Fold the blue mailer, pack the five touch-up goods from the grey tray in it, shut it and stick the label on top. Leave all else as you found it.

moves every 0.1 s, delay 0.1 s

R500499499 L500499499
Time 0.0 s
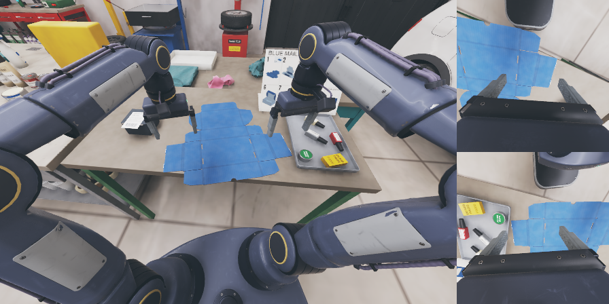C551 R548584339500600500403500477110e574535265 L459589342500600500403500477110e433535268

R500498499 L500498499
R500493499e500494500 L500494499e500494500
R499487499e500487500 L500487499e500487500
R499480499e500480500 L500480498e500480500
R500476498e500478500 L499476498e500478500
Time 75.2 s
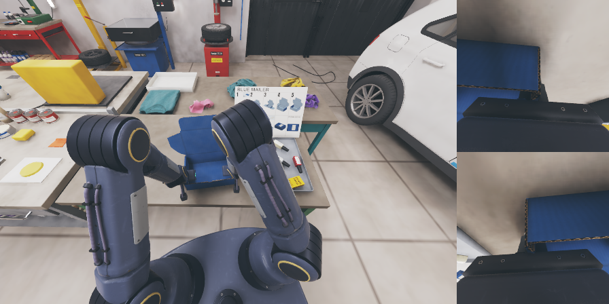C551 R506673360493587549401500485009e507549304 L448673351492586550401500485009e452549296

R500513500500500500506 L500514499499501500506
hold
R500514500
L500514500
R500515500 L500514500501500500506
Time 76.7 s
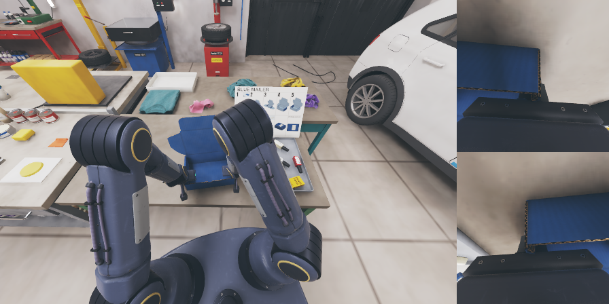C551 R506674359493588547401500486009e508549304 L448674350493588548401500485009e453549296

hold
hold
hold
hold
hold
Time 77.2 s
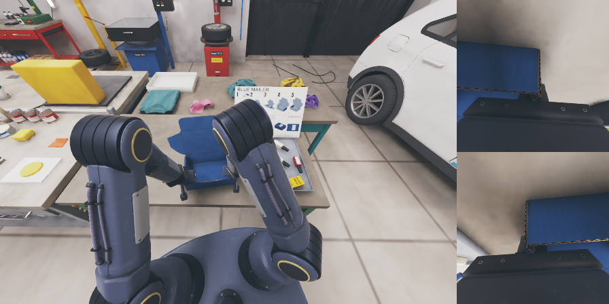C551 R506674359493588547401500486009e508549304 L448674350493588547401500485010e453549296

hold
hold
hold
hold
hold
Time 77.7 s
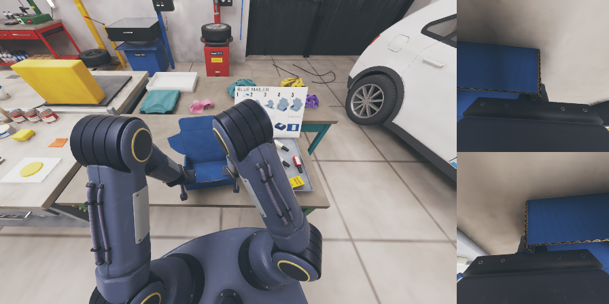C551 R506674359494588547401500486009e508549304 L448674350493588547401500485010e453549296

hold
hold
hold
L499512501503501501500
hold
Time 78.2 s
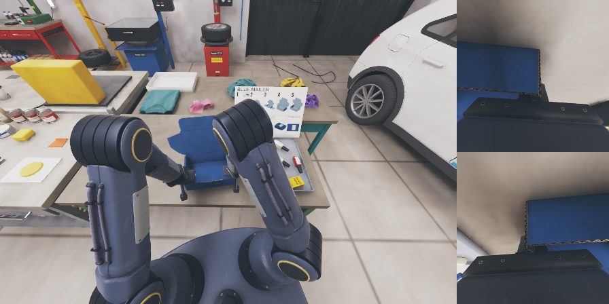C551 R506674359494588547401500486009e508549304 L448674350493588547401500485010e453549296

hold
R500513502504499501508 L499513501503501501508
R500514502 L499515501
R500515502 L499516501
R500517502 L499517501
hold
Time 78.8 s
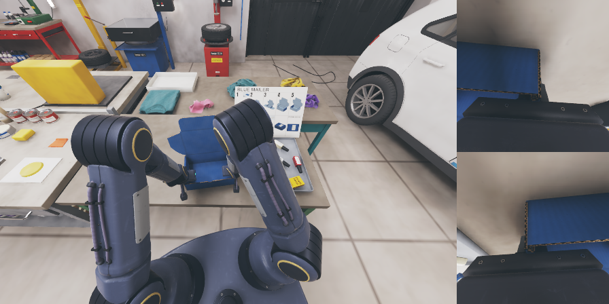C551 R506674359493588547401500486009e508549305 L448674350493588547401500485010e453549296

R500516502
L499516502
hold
hold
hold
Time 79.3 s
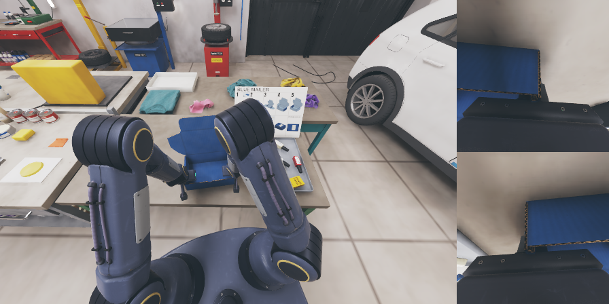C551 R506674359493589546401500486009e509549305 L448674350493588546401500485010e453549296

R500516502 L499517502
R500517502 L499518502
R500518502
R500519502 L499519502
hold
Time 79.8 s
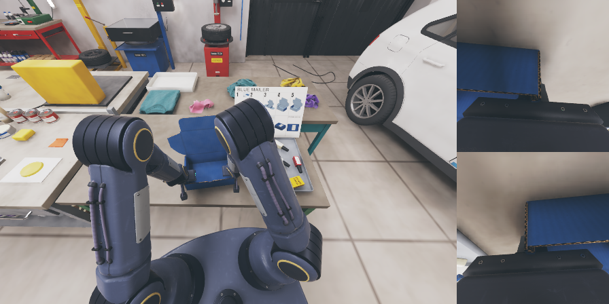C551 R506675359493589546401500486010e509550306 L448674350493589546401500485010e453550297

R500517503 L499518502
R500512503 L499512502
R500506503506500501522 L499506502505501501522
R500501503 L499501503
R500497503 L499498502
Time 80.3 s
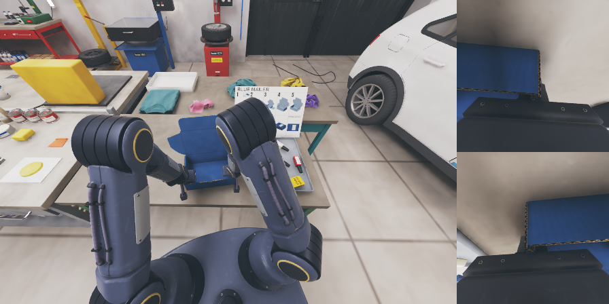C551 R507674358493589545401500486010e510549304 L449674349493589545401500485010e454549295

R500495502 L499495502
R500494501 L500495501
R500496499 L500496500
R500498499
hold
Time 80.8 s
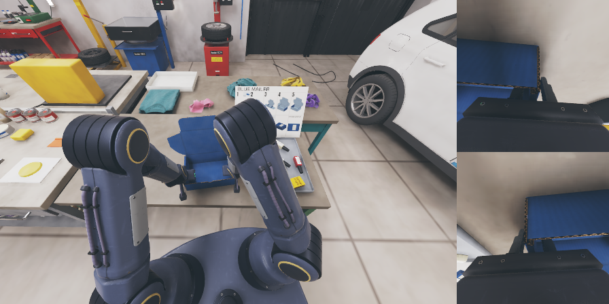C551 R507672358493587549401500486031e509548301 L449672349493587549401500486032e453547293

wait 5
R500501499 L501501499
hold
R500501499
hold
hold
R501493499497499499500 L500494498497499500500
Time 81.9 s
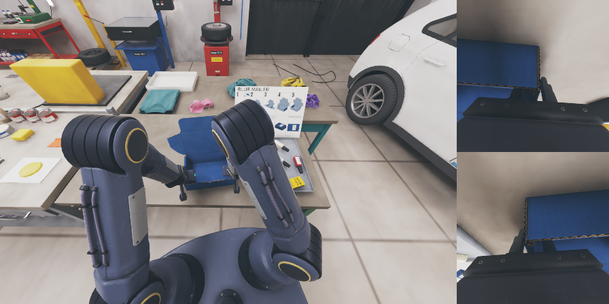C551 R507672358493586550401500486031e508548301 L449672349493587549401500486032e452548293

R501485497493499499500 L500485497494499499500
R501474495488500498500 L502474496488499498500
R502467494483500497500 L502467495483500497500
R506458500478501497500 L502460499481501497500
R514453507475504497500 L498459502481502498500
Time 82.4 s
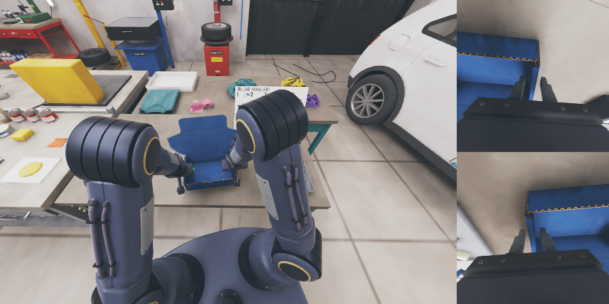C551 R507665357495592539401500485031e521540297 L449665348494592538401500485032e464543284

R531463512478509498500 L490461502483509500500
R549482511484514499536 L481467497486518501500
R562495508489520500500 L474472494490524501500
R564500503493524500500 L474477492493527501500e475494497
R563503492496528500500 L475480491494527501500
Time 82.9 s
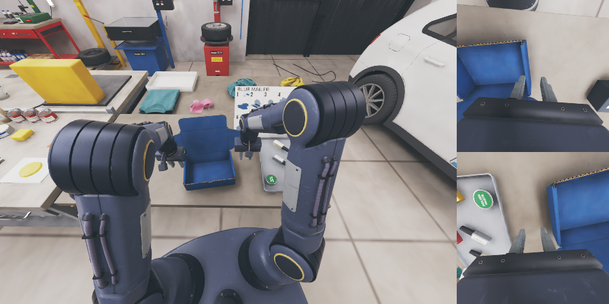C551 R522649361500600505400500500031e540538301 L444646348499599511400499503032e461540280

R562503482498533500500 L475480492495527502500
R560503475500537500500 L475480495496527502500
R557503472500538500500 L476480498496527501500
R558504470500539500500 L477480504497528501500
R557503470500539499500 L479481509499528500500
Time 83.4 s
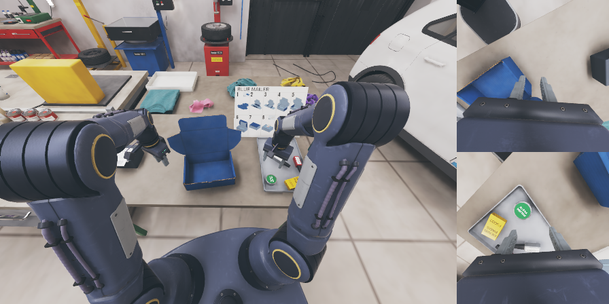C551 R557650353500600500419500559067e551537297 L430634345500600501415499553032e449538278

R556503470500538499500 L481481512500528500500
R554503471500536499500 L481481513500528500500
R537502480500525500500 L481481513500528500500e489505508
L481482513500527500500
R501499498 L481482513500527500500
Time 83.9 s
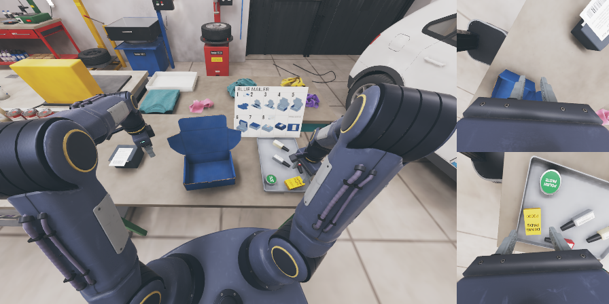C551 R582652340500600500467500594067e559536292 L421625351500600500447500585032e440540280

L481482513500527500500
L487487508501518500500
hold
hold
L500500498500500500500
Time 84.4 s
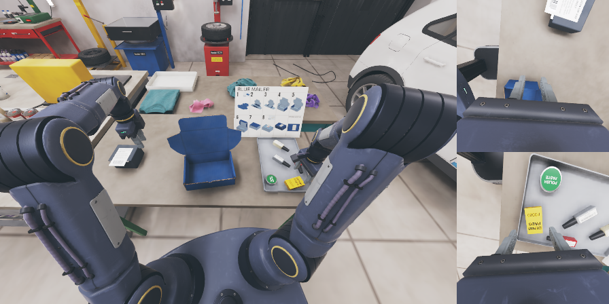C551 R584652339500600500470500595067e559535292 L413617357500600500485500599032e436542283

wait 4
R500499499 L500499499
hold
R500498499
hold
R499499499
hold
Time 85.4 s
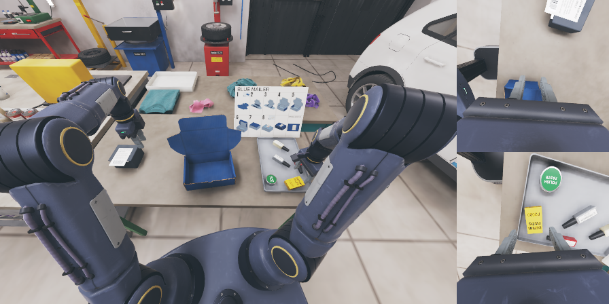C551 R584651339500600500470500595067e559535292 L413617356500600500485500599032e436542283

R498508500500500500503
R497524500
R496535500 L500499499
R498535500
R499528499500500500495
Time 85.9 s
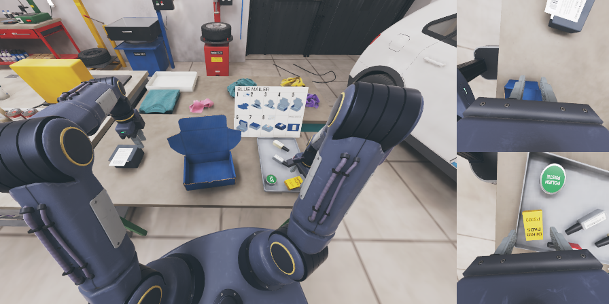C551 R583660340500600500470500595070e558539300 L413617357500600500485500599032e436542283

R500524499
R499518499501500500469
R500509499
hold
R500499499
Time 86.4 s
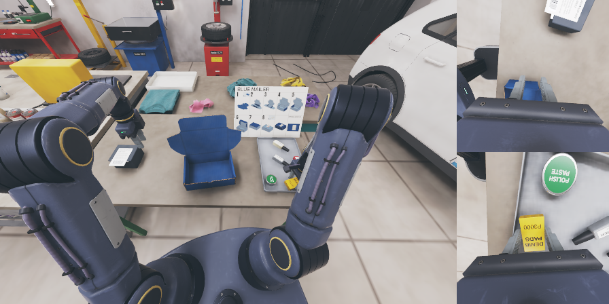C551 R582671340500600500470500595049e559544309 L413617356500600500485500599032e436542283

R500491499
R500474500
R495457502500497499500
R486447505500490499500 L499499498
R474453511499481500500
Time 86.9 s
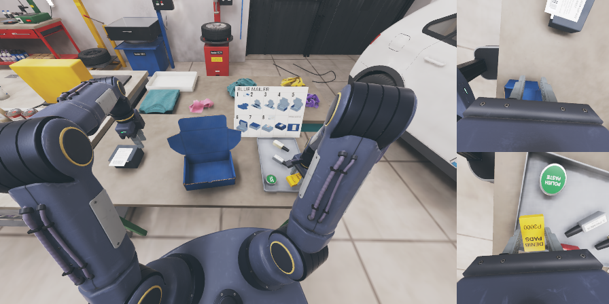C551 R581659341500600500467500595048e558539301 L413617356500600500485500599032e436542283

R460470519499469500500
R450487525499461500500
R446495527500458500500
R446496527500459500500
R446496526500459500500
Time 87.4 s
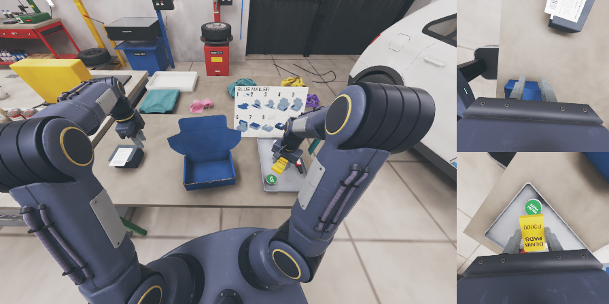C551 R559648352501600500419501559048e553536294 L413617356500600500485500599032e436542283

R444497524500460501500
R440497521500463501500e477508517
R434498516500469501500e472508514
R432499507500481501500e469506509
R430500499501490500500
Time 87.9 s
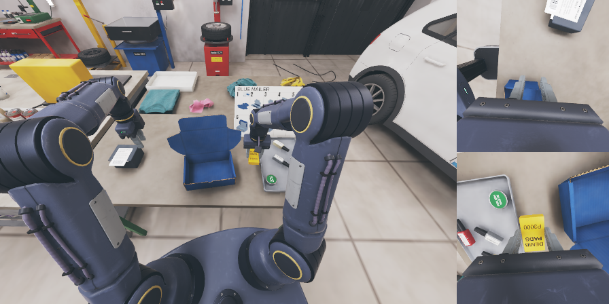C551 R532647362501600499400501505048e542539302 L413617356500600500485500599032e436542283

R431500495501495500500
R431500494500496501500
R432500494500496501500
R430501494500496500500
R432501494500496500500
